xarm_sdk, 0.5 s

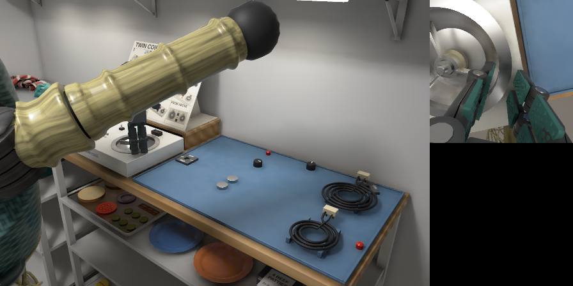R 545 3 942, -1 0 -100, -51 -86 1, 28. Base. Camera -146 -884 1444, 71 58 -41, 63 -77 0
arm.set_servo_cartesian([544.9, 2.8, 941.8, 179.6, 0.1, -30.6])
arm.set_gripper_position(210)
base.move(0.0, 0.0, 0.0)

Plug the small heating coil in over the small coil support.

arm.set_servo_cartesian([558.1, -68.9, 965.6, 179.8, 0.0, -16.3])
base.move(0.1, 0.0, 0.0)
